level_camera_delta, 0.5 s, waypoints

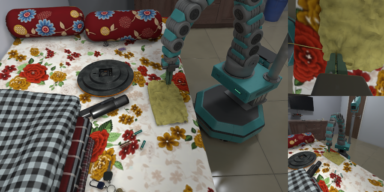R 120 757 869, 0 100 0, -99 0 -17, 2. Camera 771, -1 70 71, 100 1 0

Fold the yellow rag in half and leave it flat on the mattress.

R497495499501501500498
